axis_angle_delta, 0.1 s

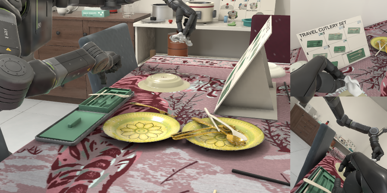R 309 -41 841, 9 52 -85, 11 84 53, 8, tips 17 30 106, 18 64 108, 7 43 74, -10 41 66, -21 39 59. L 579 153 954, -13 -41 -90, -95 30 0, 0, tips 16 -38 126, 25 -50 126, 7 -48 126, -10 -43 56, -22 -42 51. Base. Camera 479 -1302 1197, -3 95 -32, 100 3 -1

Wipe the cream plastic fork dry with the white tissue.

right position: 0.0 -0.1 0.5; rotation: 0.99 -0.16 0.07 4.1; thumb: 0.0 0.0 0.0; index: 0.0 0.0 0.0; middle: 0.0 0.0 0.0; ring: 0.0 0.0 -0.1; little: 0.0 0.0 0.0
left position: 0.0 0.0 0.0; thumb: 0.0 -1.4 -0.4; index: -0.2 0.7 -0.3; middle: -0.1 0.5 -0.3; ring: 0.0 0.0 0.0; little: 0.1 0.1 0.0
base: 0.0 0.0 0.0
